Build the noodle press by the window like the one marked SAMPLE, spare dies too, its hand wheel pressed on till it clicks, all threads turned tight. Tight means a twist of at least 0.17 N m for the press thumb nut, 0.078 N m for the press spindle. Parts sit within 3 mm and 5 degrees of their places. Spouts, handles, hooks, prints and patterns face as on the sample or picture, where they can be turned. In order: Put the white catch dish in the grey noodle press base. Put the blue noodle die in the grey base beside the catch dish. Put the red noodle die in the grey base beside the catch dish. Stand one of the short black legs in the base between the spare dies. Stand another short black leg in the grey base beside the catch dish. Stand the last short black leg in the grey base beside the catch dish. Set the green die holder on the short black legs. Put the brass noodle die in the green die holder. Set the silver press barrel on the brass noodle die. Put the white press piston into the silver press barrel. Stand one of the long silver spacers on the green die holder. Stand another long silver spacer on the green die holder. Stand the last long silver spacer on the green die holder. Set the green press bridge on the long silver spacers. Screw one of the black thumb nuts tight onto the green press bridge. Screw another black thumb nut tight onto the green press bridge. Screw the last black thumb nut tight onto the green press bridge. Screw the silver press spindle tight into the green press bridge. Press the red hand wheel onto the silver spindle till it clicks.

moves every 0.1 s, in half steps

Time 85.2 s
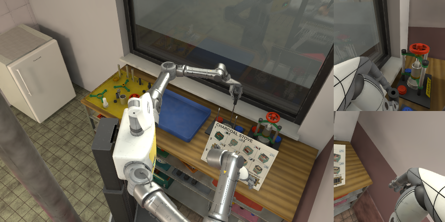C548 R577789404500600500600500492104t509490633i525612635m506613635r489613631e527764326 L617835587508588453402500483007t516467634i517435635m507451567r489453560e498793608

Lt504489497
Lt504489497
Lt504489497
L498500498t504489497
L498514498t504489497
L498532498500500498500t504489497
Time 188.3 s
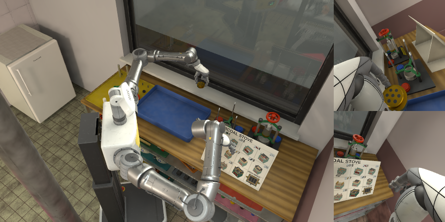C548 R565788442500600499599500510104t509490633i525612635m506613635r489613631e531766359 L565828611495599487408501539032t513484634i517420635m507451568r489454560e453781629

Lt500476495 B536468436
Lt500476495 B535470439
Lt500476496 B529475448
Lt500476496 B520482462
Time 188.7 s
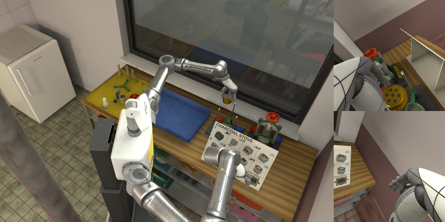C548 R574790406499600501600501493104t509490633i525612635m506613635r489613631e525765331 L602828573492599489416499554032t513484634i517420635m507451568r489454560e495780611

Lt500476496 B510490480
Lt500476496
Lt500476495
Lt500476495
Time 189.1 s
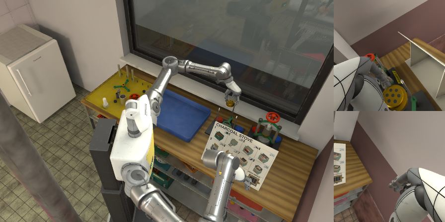C548 R573789403500600500600500491104t509490633i525612635m506613635r489613631e523765326 L604828569492599489417500556032t513484634i517420635m507451568r489454560e502780606

Lt500476495
Lt500476496
Lt500476496
Lt500476496
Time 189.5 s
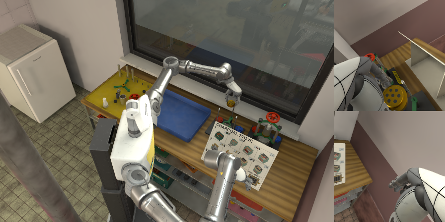C548 R574789402499600500600501491104t509490633i525612635m506613635r489613631e523766326 L605828569492599489417500556032t513484634i517420635m507451568r489454560e503781606

Lt500476496
Lt500476496
Lt500476495
L498500496t500476495
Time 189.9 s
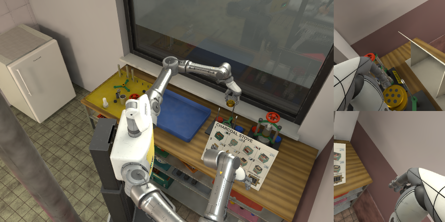C548 R574789403500600500600500491104t509490633i525612635m506613635r489613631e523765326 L605828569492599489417500556032t513484634i517420635m507451568r489454560e502781606

L498516498t500476496
L498538500t500476496
L500564502t500476496
L500584502t500476495
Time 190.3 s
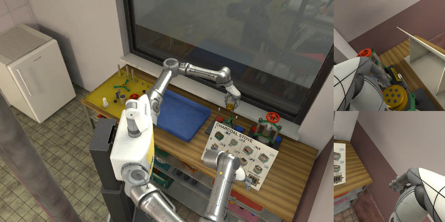C548 R574789403500600500600500491104t509490633i525612635m506613635r489613631e523765326 L605839570492599489417500556032t513484634i517420635m507451568r489454560e503784606

L500594502t500476495
L502596500t500476496
L500600500t500476496
L498598498t500476496
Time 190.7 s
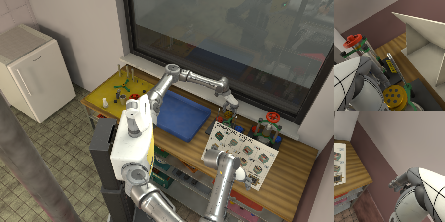C548 R574789403500600500600500491104t509490633i525612635m506613635r489613631e523765326 L606861570492599488417500556032t513484634i517420635m507451568r489454560e504795605

L498592500t500476496e509550489
L498580500t500476495e513546487
L498556500t500476495e511536489
L496534498t500476496e507524493
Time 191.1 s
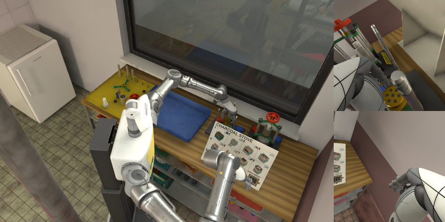C548 R574789403500600500600500491104t509490633i525612635m506613635r489613631e523765326 L606877570492599488417500556032t513484634i517420635m507451568r489454560e506805603

L498512498t500476496e507512495
Lt500476496
Lt500476495
Lt500476495
L498496498t500476496
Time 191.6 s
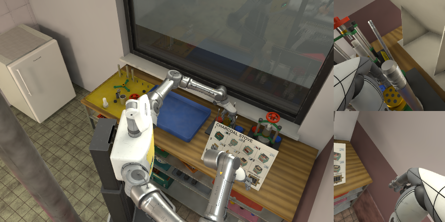C548 R574789403500600500600500491104t509490633i525612635m506613635r489613631e523765326 L606878570492599489417500556032t513484634i517420635m507451568r489454560e506806603

L500500498498506502500t500476496
L502502498496510504500t500476496
L502502498t500476495
L500502498t500476495
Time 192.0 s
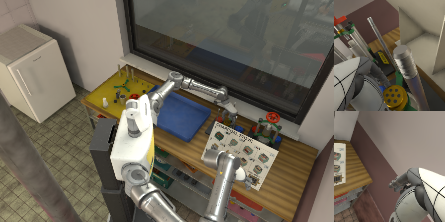C548 R574789403500600500600500491104t509490633i525612635m506613635r489613631e523765326 L607879570490599487420500559032t513484634i517420635m507451568r489454560e508808602

L498504498t500476496
L496504498t500476496
L496504498t500476496
L498502498t500476495
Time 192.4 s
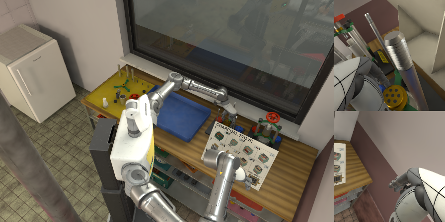C548 R574789403500600500600500491104t509490633i525612635m506613635r489613631e523765326 L607881570490599487420500559032t513484634i517420635m507451568r489454560e508809601

Lt500476495
Lt500476496
Lt500476496
Lt500476496
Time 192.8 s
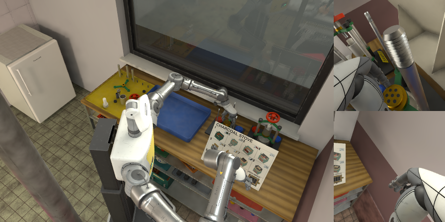C548 R574789403500600500600500491104t509490633i525612635m506613635r489613631e523765326 L607882570490599487419500559032t513484634i517420635m507451568r489454560e508809601

L498498498t500484498i502515497
Lt500496500i500504500
Lt500501500i500499500
hold
L496496500i500499500
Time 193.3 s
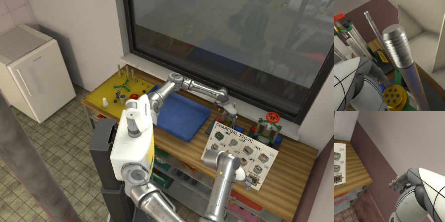C548 R574789403500600500600500491104t509490633i525612635m506613635r489613631e523765326 L607882570490599487419500559035t513486634i517418636m507451568r489454560e509810601

Lt500501500
Lt499503500i500497500
Lt499505500i500491500m500501505r500502504
Lt500503500i500492500m500502508r500501506
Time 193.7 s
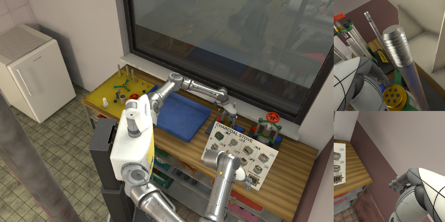C548 R574789403500600500600500491104t509490633i525612635m506613635r489613631e523765326 L607882570490599487419500559040t512489634i517413636m507452569r489454561e508809601

Lt500501500i500496500m500502508r500501506
Lt500499500m499500506r500501506
Lm499500505r500501505
L498492498r500501504
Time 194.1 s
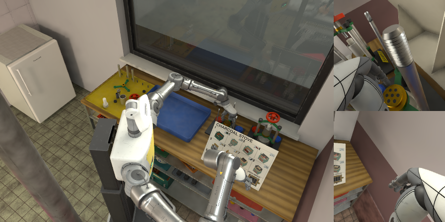C548 R574789403500600500600500491104t509490633i525612635m506613635r489613631e523765326 L607882570490599487419500559042t512490634i517409636m506453578r489456569e508810601

L498476498m500500502
L498454498502498498500
L496428498504498496500
L494408497504498496500
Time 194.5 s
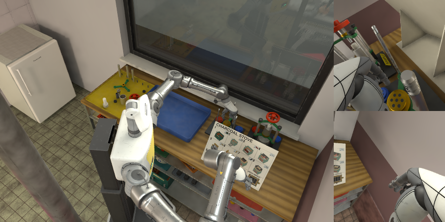C548 R574789403500600500600500491104t509490633i525612635m506613635r489613631e523765326 L607873570491599488419500559042t512489634i517409636m506453580r489457571e507804603

L494398497504496496500
L490396499506496497500t500502500i500498500e487436513
L477398504506496497500e478430514
L463402508507496495500t500501500e462422514
